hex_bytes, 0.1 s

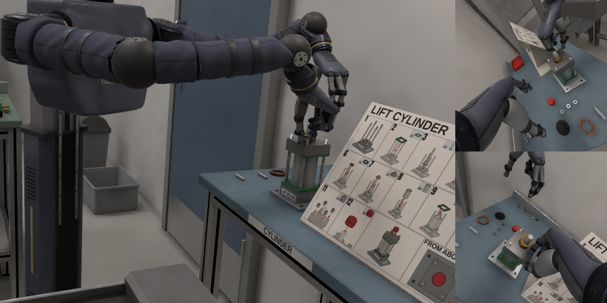R 203 260 1142, -6 99 9, 82 0 58, 5, tips 15 33 124, 16 60 126, 6 44 74, -10 40 66, -22 39 60. L 272 211 1356, 0 100 0, -46 0 89, 90, tips 15 6 124, 24 -99 125, 7 -99 125, -10 -40 66, -22 -39 59. Base. Camera 427, 2 26 97, 100 -9 0

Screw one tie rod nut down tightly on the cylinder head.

800800800800800800FFF7F48208017FA7EC801800800800800800800800800800800800800800800800107800800800800800800800800800800800800800800800800800800
